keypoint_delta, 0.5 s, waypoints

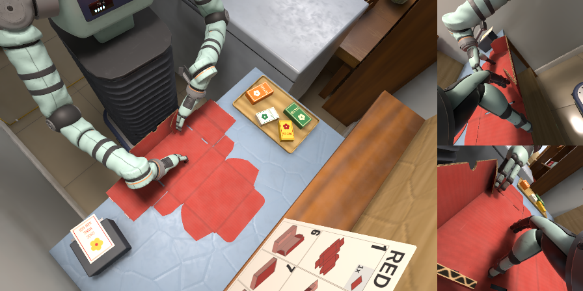R -82 891 257, 4 100 1, 81 -3 58, 81, tips 13 -11 103, 18 89 104, 4 89 105. L -46 869 443, -5 100 4, 41 -2 91, 81, tips 13 11 103, 17 -88 104, 3 -90 105. Base. Camera 903, 9 93 36, 100 -9 0

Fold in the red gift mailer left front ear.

R503513502491496497491504497t500501501i500501500m500502502 L519455499499501499499500499t500499500i501498499m501500500 B500500500
